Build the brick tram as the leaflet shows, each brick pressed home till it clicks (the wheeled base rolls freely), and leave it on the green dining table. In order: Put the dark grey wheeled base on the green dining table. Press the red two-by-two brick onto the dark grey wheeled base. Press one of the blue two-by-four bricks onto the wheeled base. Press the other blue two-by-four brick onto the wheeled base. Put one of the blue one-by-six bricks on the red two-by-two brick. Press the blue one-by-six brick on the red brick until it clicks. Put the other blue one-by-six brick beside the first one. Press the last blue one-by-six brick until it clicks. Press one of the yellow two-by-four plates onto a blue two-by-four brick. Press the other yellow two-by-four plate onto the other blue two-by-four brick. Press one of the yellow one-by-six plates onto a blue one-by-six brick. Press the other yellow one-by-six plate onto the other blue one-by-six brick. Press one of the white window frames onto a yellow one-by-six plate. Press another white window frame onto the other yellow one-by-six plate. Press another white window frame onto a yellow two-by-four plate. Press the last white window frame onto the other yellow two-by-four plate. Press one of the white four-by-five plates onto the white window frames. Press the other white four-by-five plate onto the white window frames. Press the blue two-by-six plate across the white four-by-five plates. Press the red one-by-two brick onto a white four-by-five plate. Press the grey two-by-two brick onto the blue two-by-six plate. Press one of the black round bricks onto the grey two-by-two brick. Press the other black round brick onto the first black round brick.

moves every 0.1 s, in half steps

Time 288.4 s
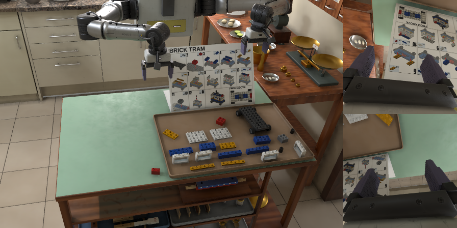C537 R491676543500600500402500479094e421641583 L600674601500600500402500479094e643640670

hold
R500496500 L500496500
R500488500e500488500 L500488500e500488500
R500476500e500474500 L500476500e500474500
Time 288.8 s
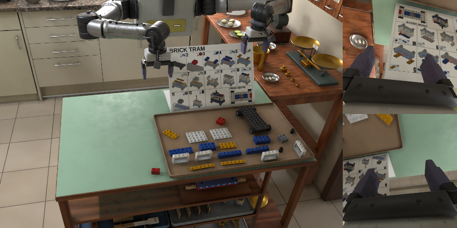C537 R491674544500600500402500479094e421640583 L600672602500600500402500479094e643639670

R500464500e500464500 L500464500e500462500
R500454500e500458500 L500456500e500458500
R500446500e503452500 L500446500e499454498
R500454500e503456500 L500452500e499458498
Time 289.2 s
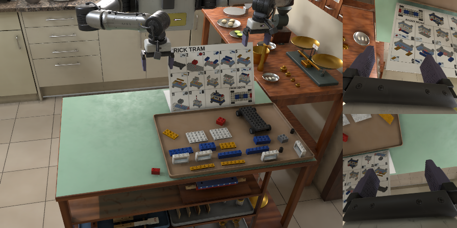C537 R491664543500600500402500479094e421631583 L600662601500600500402500479094e643630670

R500464500e500464500 L500462500e500464500
R500464500e500464500 L500464500e500464500
R500460500e500462500 L500462500e500462500
R500462500e500462500 L500464500e500462500
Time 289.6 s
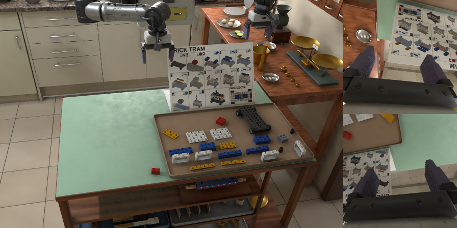C537 R491656543500600500402500479094e421623583 L600654601500600500402500479094e642622670

R500464500e500464500 L500464500e500464500
R500466500e500464500 L500464500e500466500
R500464500e500464500 L500464500e500464500
R500464500e500464500 L500464500e500462500
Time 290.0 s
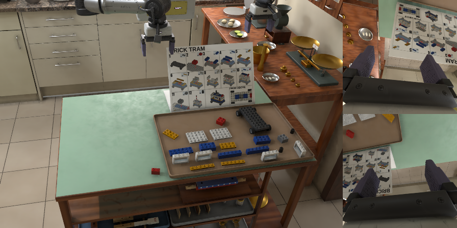C537 R491648543500600500402500479094e421615583 L600647601500600500402500479094e643615670

R500464500e500464500 L500466500e500464500
R500466500e500466500 L500466500e500466500
R500466500e500466500 L500466500e500466500
R500466500e500466500 L500464500e500464500
